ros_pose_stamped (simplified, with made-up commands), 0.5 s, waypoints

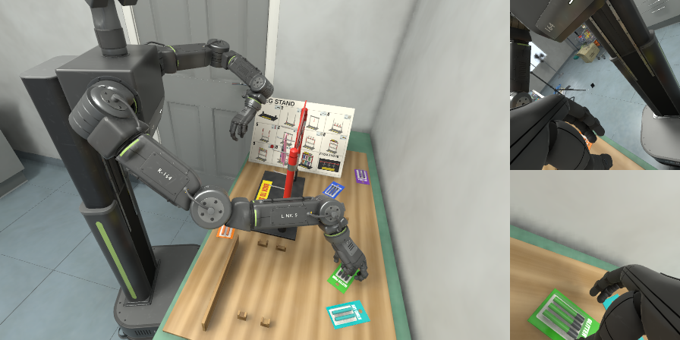R 670 -365 59, 4 4 -100, 65 -76 0, 54, tips 13 6 105, 20 73 105, 5 73 105, -9 34 55, -18 32 50. L 382 113 212, -6 -6 -100, 73 68 -9, 21, tips 12 -23 105, 20 -57 106, 5 -57 105, -8 -34 55, -18 -33 50. Base. Camera 348 -750 706, 9 79 -60, 100 -9 4
right_pose: {position: {x: 0.6703, y: -0.3651, z: 0.0586}, orientation: {x: -0.938, y: -0.345, z: -0.024, w: 0.011}}
right_gripper: {position: 0.0537}
right_thumb: {thumb_x: 0.0126, thumb_y: 0.0063, thumb_z: 0.1049}
right_index: {index_x: 0.0204, index_y: 0.0726, index_z: 0.1053}
right_middle: {middle_x: 0.0054, middle_y: 0.0727, middle_z: 0.1052}
right_ring: {ring_x: -0.0086, ring_y: 0.0337, ring_z: 0.0551}
right_little: {little_x: -0.0176, little_y: 0.0324, little_z: 0.0496}
left_pose: {position: {x: 0.3815, y: 0.1131, z: 0.2117}, orientation: {x: -0.398, y: -0.916, z: 0.042, w: 0.016}}
left_gripper: {position: 0.0214}
left_thumb: {thumb_x: 0.0122, thumb_y: -0.0226, thumb_z: 0.1047}
left_index: {index_x: 0.0197, index_y: -0.0565, index_z: 0.1059}
left_middle: {middle_x: 0.0052, middle_y: -0.0567, middle_z: 0.1053}
left_ring: {ring_x: -0.0085, ring_y: -0.0337, ring_z: 0.0555}
left_little: {little_x: -0.0181, little_y: -0.0326, little_z: 0.0499}
base: {forward: 0.0000, left: 0.0000, turn_left: 0.000}

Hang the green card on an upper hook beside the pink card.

right_pose: {position: {x: 0.6723, y: -0.3649, z: 0.0335}, orientation: {x: -0.938, y: -0.345, z: -0.025, w: 0.010}}
right_gripper: {position: 0.0424}
right_thumb: {thumb_x: 0.0126, thumb_y: 0.0112, thumb_z: 0.1044}
right_index: {index_x: 0.0199, index_y: 0.0691, index_z: 0.1053}
right_middle: {middle_x: 0.0054, middle_y: 0.0696, middle_z: 0.1047}
right_ring: {ring_x: -0.0086, ring_y: 0.0338, ring_z: 0.0552}
right_little: {little_x: -0.0173, little_y: 0.0324, little_z: 0.0497}
left_pose: {position: {x: 0.3813, y: 0.1130, z: 0.2117}, orientation: {x: -0.398, y: -0.916, z: 0.041, w: 0.016}}
left_gripper: {position: 0.0212}
left_thumb: {thumb_x: 0.0123, thumb_y: -0.0225, thumb_z: 0.1047}
left_index: {index_x: 0.0196, index_y: -0.0566, index_z: 0.1059}
left_middle: {middle_x: 0.0053, middle_y: -0.0561, middle_z: 0.1053}
left_ring: {ring_x: -0.0085, ring_y: -0.0337, ring_z: 0.0551}
left_little: {little_x: -0.0177, little_y: -0.0327, little_z: 0.0494}
base: {forward: 0.0000, left: 0.0002, turn_left: 0.000}
